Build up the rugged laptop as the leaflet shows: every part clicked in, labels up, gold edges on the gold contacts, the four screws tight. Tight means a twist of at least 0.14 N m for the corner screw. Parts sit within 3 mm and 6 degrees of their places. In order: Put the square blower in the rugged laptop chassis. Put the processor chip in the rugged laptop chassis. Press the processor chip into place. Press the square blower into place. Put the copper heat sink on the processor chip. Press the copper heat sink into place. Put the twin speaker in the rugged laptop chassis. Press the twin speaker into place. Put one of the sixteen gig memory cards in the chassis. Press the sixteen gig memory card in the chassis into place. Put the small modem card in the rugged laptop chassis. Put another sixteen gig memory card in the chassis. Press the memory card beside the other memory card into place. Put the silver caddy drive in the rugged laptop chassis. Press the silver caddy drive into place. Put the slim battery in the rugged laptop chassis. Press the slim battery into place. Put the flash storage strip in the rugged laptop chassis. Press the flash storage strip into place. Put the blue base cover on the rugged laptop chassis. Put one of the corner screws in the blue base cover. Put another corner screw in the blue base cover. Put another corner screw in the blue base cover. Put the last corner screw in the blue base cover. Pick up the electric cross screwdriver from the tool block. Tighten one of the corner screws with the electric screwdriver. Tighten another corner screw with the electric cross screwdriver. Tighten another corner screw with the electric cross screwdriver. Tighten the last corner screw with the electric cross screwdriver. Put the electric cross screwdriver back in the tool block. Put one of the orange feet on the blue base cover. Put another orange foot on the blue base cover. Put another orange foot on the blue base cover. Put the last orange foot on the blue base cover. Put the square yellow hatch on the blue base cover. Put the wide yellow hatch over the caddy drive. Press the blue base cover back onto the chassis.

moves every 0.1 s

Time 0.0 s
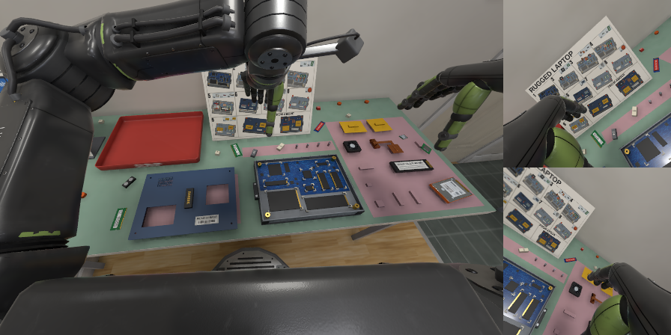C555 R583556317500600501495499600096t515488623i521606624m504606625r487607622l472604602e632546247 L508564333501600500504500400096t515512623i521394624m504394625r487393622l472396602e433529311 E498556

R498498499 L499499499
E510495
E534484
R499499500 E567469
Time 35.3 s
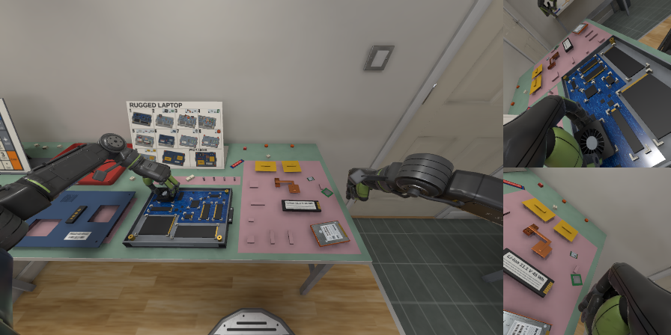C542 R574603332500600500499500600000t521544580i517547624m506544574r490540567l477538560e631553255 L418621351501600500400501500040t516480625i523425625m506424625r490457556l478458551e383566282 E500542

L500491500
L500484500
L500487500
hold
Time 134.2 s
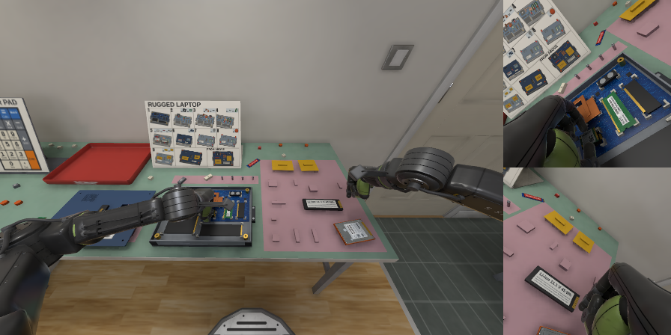C542 R574601332501600498499502600000t521544580i517548625m506543575r490541566l478538560e630553256 L463625331500600500501500400008t518469606i518437607m506456564r490458557l478459552e390583283 E500542

L499503499
L499508499500499500500
L499507498
L499503499
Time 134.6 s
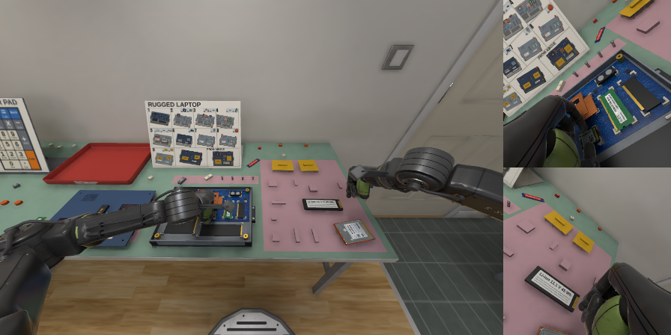C542 R574601332501600498499502600000t521544580i517548625m506543575r490541566l478538560e630553256 L463627331500600500501500400008t518469606i518437607m506456564r490458557l478459552e390584283 E500542

hold
L499499499
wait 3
L499499500
hold
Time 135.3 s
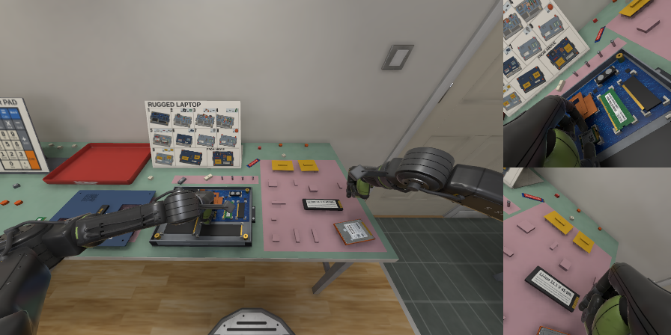C542 R574601332501600498499502600000t521544580i517548625m506543575r490541566l478538560e630553256 L463627331500600500501500400008t518469606i518437607m506456564r490458557l478459552e390584282 E500542

hold
L499498500
L499497501
L499498502
hold
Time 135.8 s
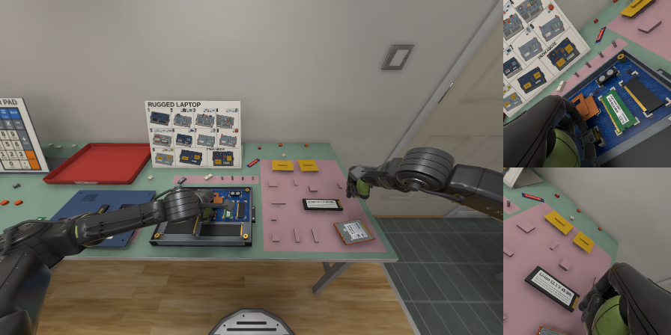C542 R574601332501600498499502600000t521544580i517548625m506543575r490541566l478538560e630553256 L463627332500600500501500400008t518469606i518437607m506456564r490458557l478459552e390584283 E500542

L500500500
hold
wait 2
L499499498
L499498496
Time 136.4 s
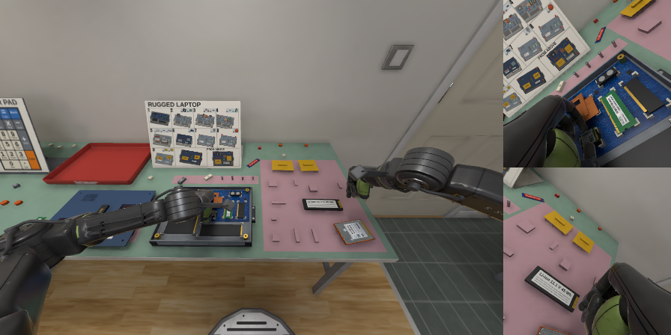C542 R574601332501600498499502600000t521544580i517548625m506543575r490541566l478538560e630553256 L463627332500600500501500400008t518469606i518437607m506456564r490458557l478459552e390584283 E500542

L500499496
L500500497
hold
hold
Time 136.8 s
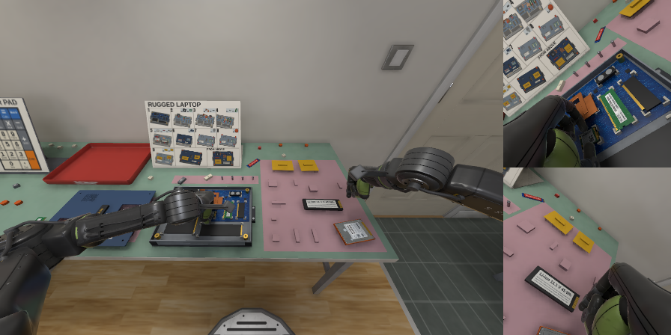C542 R574601332501600498499502600000t521544580i517548625m506543575r490541566l478538560e630553256 L463627331500600500501500400008t518469606i518437607m506456564r490458557l478459552e390584282 E500542

hold
L499501499
L499505499
L499509499
L500511499
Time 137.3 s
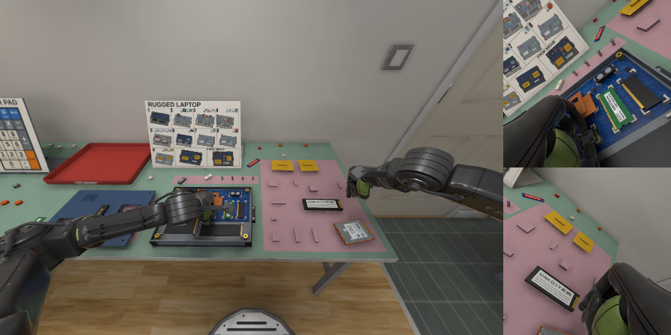C542 R574601332501600498499502600000t521544580i517548625m506543575r490541566l478538560e630553256 L463628331500600501502501400008t518470607i518438607m506456564r490458557l478459552e390585282 E500542

L500514499
L499515498
L499516498498500500500
L499517498
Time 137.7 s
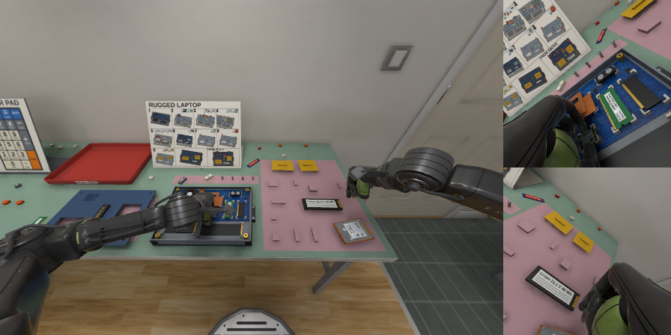C542 R574601333501600498499502600000t521544580i517548625m506543575r490541566l478538560e630553257 L463629332501600505502505400008t518470606i518438606m506456564r490458557l478459552e390586282 E500542

L498517498
L499517497
L499517497495500501500r500499500
L499501502500500500500
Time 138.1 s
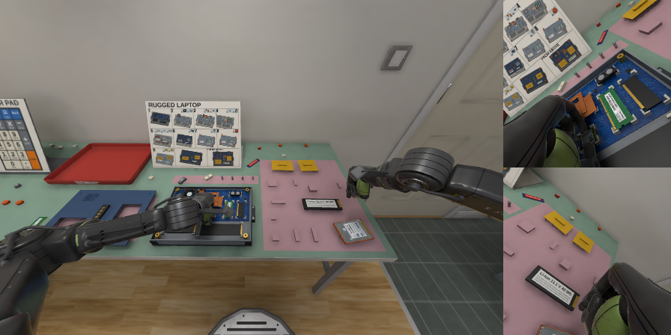C542 R574601332501600498499502600000t521544580i517548625m506543575r490541566l478538560e630553257 L463629332501600506502506400007t518469606i518438605m506456564r490458557l478459552e389586282 E500542

hold
hold
hold
hold
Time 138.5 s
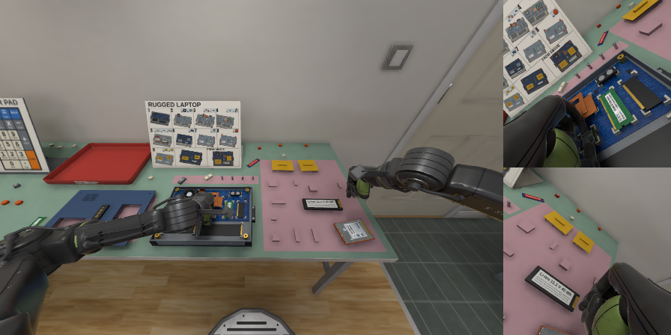C542 R574601332501600498499502600000t521544580i517548625m506543575r490541566l478538560e630553257 L463629332501600507502507400007t518469607i518439606m506456564r490457557l478459552e389586281 E500542

L499501502
Lt500499499i500501500
L499500502t500501500i500499500
L499499501499499500500t500503500i500497500
L499498501t499505500i499495500
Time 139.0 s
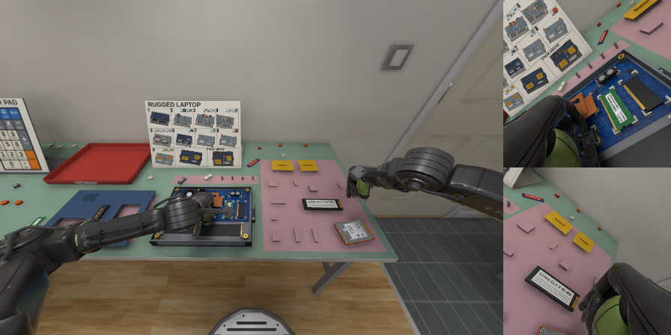C542 R574601332501600498499502600000t521544580i517548625m506543575r490541566l478538560e630553256 L463629332501600506503506400009t518472607i518438606m506456564r490457557l478459552e389586281 E500542

L500495501500499500500t499506501i499492501m500501503r500501502l500501502
L500489500500497500500t499504499i499493501m500500506r500501504l500500503
L498483499500495500500t499505499i499493501m500501507l500500503
L488474498500492500500i499495501m500500506r500500504l500500503
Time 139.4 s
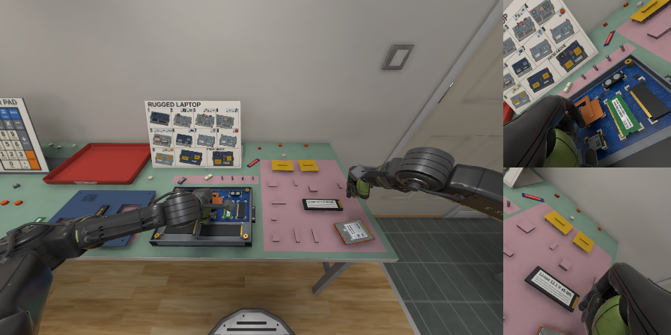C542 R574601332501600498499502600000t521544580i517548625m506543575r490541566l478538560e630553256 L462624332500600506508506401020t517478606i517429607m506457571r490458561l478459555e390585282 E500542

L476469498499489500500
L461479497499486500500m500500502
L450492496499485500500r500500502l500500501e471483474
L444499495499486500500m500500501e470481467
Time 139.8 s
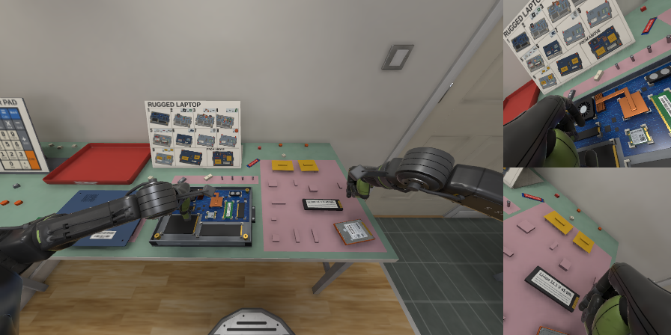C542 R574601332501600498499502600000t521544580i517548625m506543575r490541566l478538560e630553256 L444617331500600504529504404022t516479606i517427608m506457574r490459564l478459557e383579276 E500542

L444499496500486500500l501500501e473482465
L444500495499485500500r500501501e476482465
L444500496499485501500e479481466
L445499496500486501500r500501501l500501501e483480467
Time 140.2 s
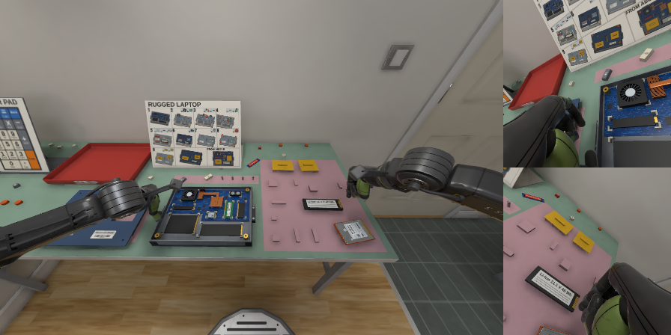C542 R574601332501600498499502600000t521544580i517548625m506543575r490541566l478538560e631553256 L420617329498600503549504413022t516479606i517427608m506457574r490459565l479459558e372571261 E500542

L444499496500486500500
L444499496499485500500
L445499496499485500500
L445499496500486500500l501501501
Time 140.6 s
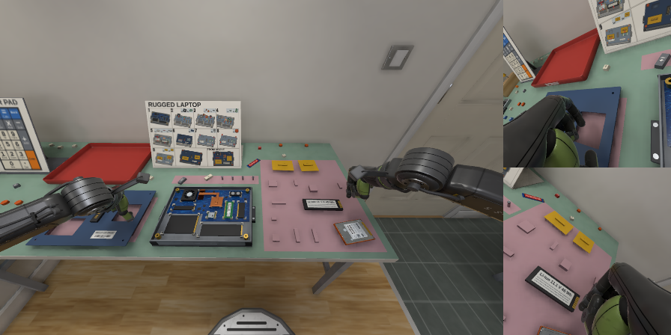C542 R574601332501600498499502600000t521544580i517548625m506543575r490541566l478538560e631553256 L396617328498600502566502425022t516479606i517427608m506457574r490460566l478460559e367563248 E500542

L445499495500486500500
L445499495499485500500
L445499496499485500500
L445499497500486501500
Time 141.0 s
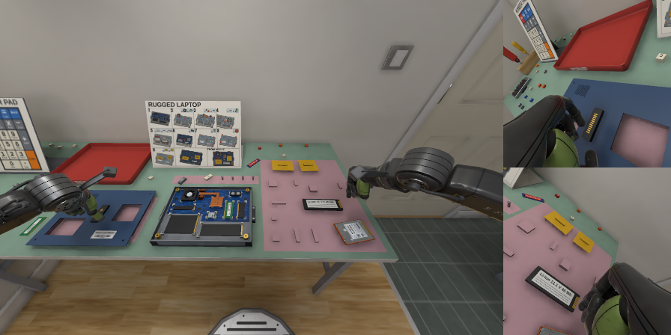C542 R574601332501600498499502600000t521544580i517548625m506543575r490541566l478538560e631553256 L372617326499600500581501441022t516479606i517427608m506457574r490460566l479461560e366556240 E500542

L445499496500486501500
L445499496500486500500
L444498496500485500500
L445498496500485500500
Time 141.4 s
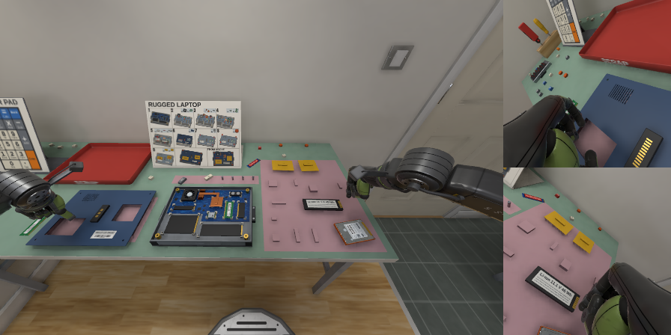C542 R574601332501600498499502600000t521544580i517548625m506543575r490541566l478538560e631553256 L348617324499600500592501460022t516479606i517427608m506457574r490460566l479461560e366555238 E500542

L446499496500486500500
L446499496500486501500
L445499496500485501500
L446500497500485500500
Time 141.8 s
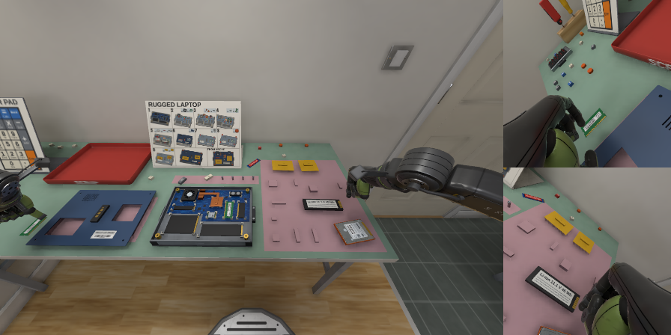C542 R574601332501600498499502600000t521544580i517548625m506543575r490541566l478538560e631553256 L324617322500600499598500481022t516479606i517427608m506457574r490460566l479461560e366558242 E500542

L450504497500486500500
L463517497500487501500e506515524
L478527498500488501500e507514522
L491519500500493501500
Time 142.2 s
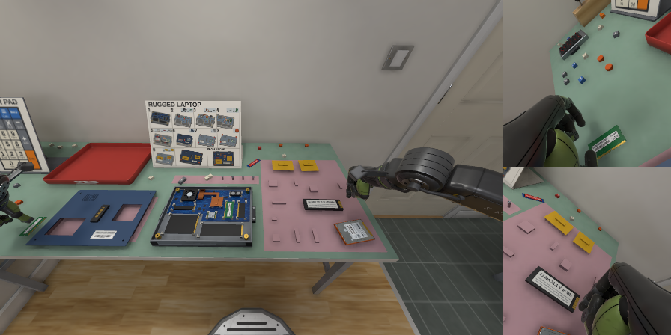C542 R574601332501600498499502600000t521544580i517548625m506543575r490541566l478538560e631553256 L310625321501600499600499500022t516479606i517427608m506457574r490460566l479461560e369564252 E500542

L499506500
hold
L501498499500500501500
L501500500
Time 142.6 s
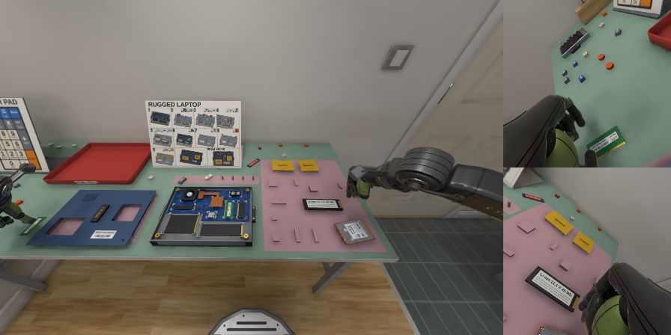C542 R574601332501600498499502600000t521544580i517548625m506543575r490541566l478538560e631553256 L309626321500600499600500500022t516479606i517427608m506457574r490460566l479461560e369565253 E500542

L502507502
L503514503
L504517502501500501500
L503515501
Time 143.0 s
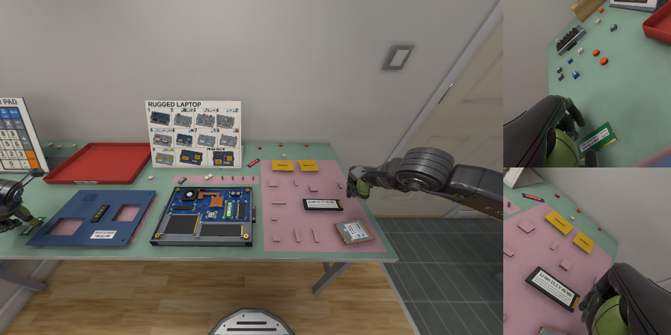C542 R574601332501600498499502600000t521544580i517548625m506543575r490541566l478538560e631553256 L310632322500600500600500500022t516479606i517427608m506457574r490460566l479461560e370567255 E500542

L502512500
L501510500
hold
L501502500
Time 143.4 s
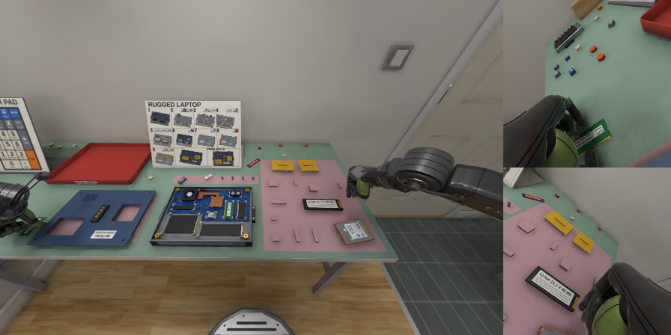C542 R574601332501600498499502600000t521544580i517548625m506543575r490541566l478538560e631553256 L310635322499600500600501500022t516479606i517427607m506457574r490460566l479461560e370569256 E500542

Lt500500501
hold
Lt501495501i500504501
hold
Lt501495500
L501502500i501505501
